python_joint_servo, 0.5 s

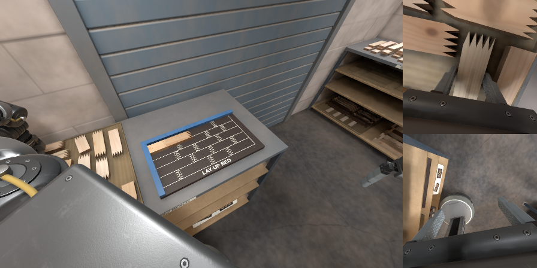R joints 119 42 -122 108 -72 17 153, 506 -330 231, 0 0 -100, 0 -100 0, 110. L joints 73 94 -126 53 -49 23 26, 108 860 21, -12 7 -99, 55 83 0, 54. Torso joints 805. Base. Head 29 49. Camera 119 38 648, 58 32 -75, 48 -88 0
right.servo_j([2.084, 0.729, -2.135, 1.883, -1.260, 0.295, 2.664])
right.gripper.move(0.110)
left.servo_j([1.282, 1.637, -2.195, 0.918, -0.853, 0.395, 0.451])
left.gripper.move(0.054)
torso.move(0.805)
base.move(0.000, 0.000, 0.000)
head.move(0.502, 0.847)

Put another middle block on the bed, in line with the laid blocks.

right.servo_j([2.085, 0.731, -2.135, 1.885, -1.260, 0.294, 2.664])
left.servo_j([1.303, 1.671, -2.098, 0.924, -0.961, 0.340, 0.374])
left.gripper.move(0.033)
